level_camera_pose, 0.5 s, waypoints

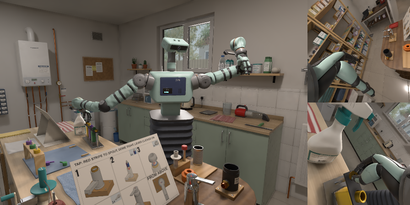R -573 417 1507, 0 100 1, 40 -1 92, 11, tips 13 29 105, 18 52 105, 3 53 106. L 523 12 1089, 0 100 0, -9 0 100, 81, tips 13 10 103, 18 -89 104, 3 -90 105. Base. Camera 571, 0 17 99, 100 1 0
R357604627500600501540499592011t500500500i500500500m500500500 L631503522500600500491500600081t500500500i500500500m500500500 B500500500

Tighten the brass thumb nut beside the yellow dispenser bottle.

R356603627501600500508500600014t503498500i500502501m501498500 L629502523500600500491500600081
